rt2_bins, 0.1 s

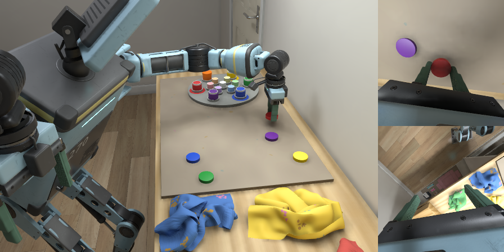R 343 -403 1125, 0 0 -100, 0 100 0, 110. L 622 427 856, 0 0 -100, -33 94 0, 46. Base. Camera 700 -668 1484, -30 79 -53, 95 32 -6

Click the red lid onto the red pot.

0 128 128 128 128 128 128 0 114 136 135 128 128 128 171 128 128 128
